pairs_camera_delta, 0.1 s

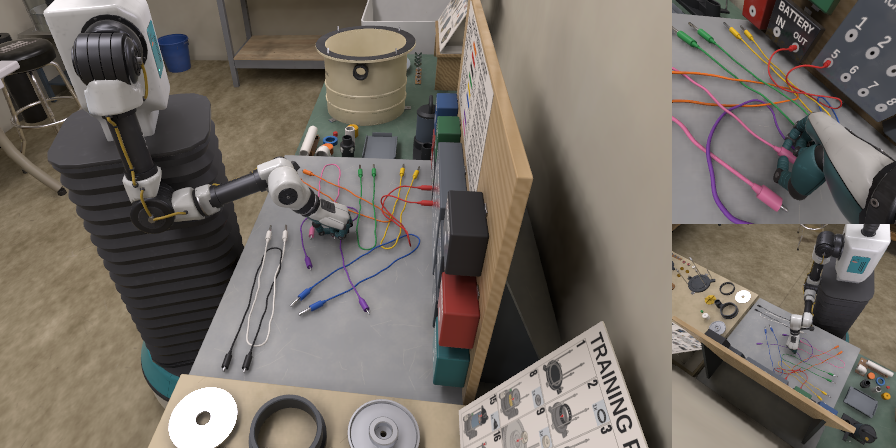R -3 27 1213, 4 67 74, 99 -11 4, 1, tips 17 34 106, 19 56 108, 6 44 69, -10 40 61, -21 40 55. Base. Camera 1583, -5 -77 -64

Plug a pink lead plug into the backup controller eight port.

position x=-1 y=+3 z=+1 rotation rx=-0.1 ry=-0.3 rz=+0.4 grip=-1 thumb thumb_x=+3 thumb_y=+18 thumb_z=-10 index index_x=+5 index_y=-20 index_z=-14 middle middle_x=+0 middle_y=+0 middle_z=-3 ring ring_x=+0 ring_y=+1 ring_z=-3 little little_x=+0 little_y=+0 little_z=-2 | base forward=+0 left=+0 turn_left=+0.0
